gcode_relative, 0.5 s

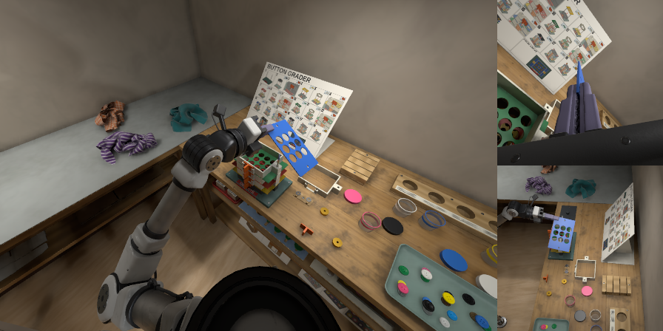R 697 34 264, 80 -55 -24, -8 -50 86, 3. Base. Head 10 47. Camera 249 13 593, 67 11 -73, 17 -99 0

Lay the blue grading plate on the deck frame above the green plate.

G91 G1 X-5.6 Y48.3 Z-49.0 A-25.7 B3.8 C2.7 S0.0
